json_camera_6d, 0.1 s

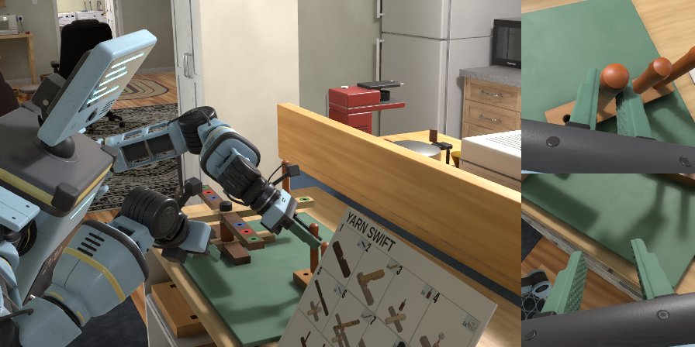R -109 148 1317, 33 41 85, 91 9 -40, 44. L 114 141 1489, 76 64 7, -17 29 -94, 17. Base. Camera 682, -3 -96 -28
{"right": {"position": [-0.109, 0.148, 1.317], "rotation": [0.241, -0.906, 0.349, 0.913, 0.090, -0.399], "gripper": 0.044}, "left": {"position": [0.114, 0.141, 1.489], "rotation": [0.625, -0.706, -0.332, -0.168, 0.294, -0.941], "gripper": 0.017}, "base": [0.000, 0.000, 0.000]}

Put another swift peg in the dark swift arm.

{"right": {"position": [-0.109, 0.148, 1.318], "rotation": [0.241, -0.905, 0.349, 0.913, 0.089, -0.399], "gripper": 0.044}, "left": {"position": [0.101, 0.114, 1.511], "rotation": [0.618, -0.696, -0.366, -0.224, 0.291, -0.930], "gripper": 0.000}, "base": [0.000, 0.000, 0.000]}
